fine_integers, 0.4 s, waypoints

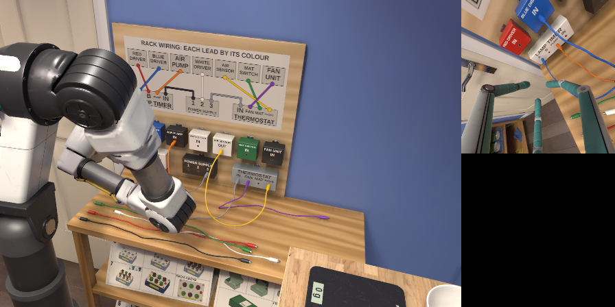R 564 99 925, 75 20 -63, -61 -18 -77, 41, tips 0 -27 199, 23 13 200, -23 13 199. Base. Camera -521 -507 1629, 86 12 -50, 17 -99 4
56429,9862,92527,-18761,14236,-6864,4093,0,-2702,19916,2337,1315,19974,-2337,1303,19933,0,0,0

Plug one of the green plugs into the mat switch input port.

51758,11075,94742,-21074,9799,-4523,4074,0,-2622,19913,2348,1330,19980,-2380,1344,19943,7,22,0
